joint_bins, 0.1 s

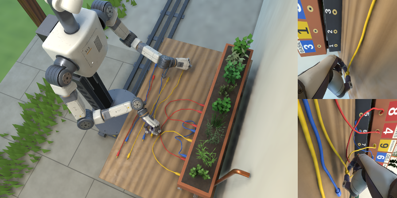R joints 10 17 -40 97 -36 -78 16, 518 -223 19, 14 -73 -67, 98 20 -1, 3, tips 17 34 106, 18 58 108, 7 44 63, -10 42 57, -22 42 51. L joints 6 17 -19 94 -35 -69 8, 539 341 19, 3 74 -67, -100 5 0, 3, tips 17 -34 106, 18 -58 108, 6 -44 64, -9 -41 58, -21 -41 52. Torso joints 780. Base. Camera 799 -553 1422, -26 35 -90, 91 40 -10

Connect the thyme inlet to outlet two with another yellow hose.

130 125 124 132 132 125 117 1 128 128 128 128 128 128 128 128 128 128 128 128 128 128 128 129 132 128 132 141 133 118 0 128 128 128 128 128 128 128 128 128 128 128 128 128 128 128 128 128 128 128
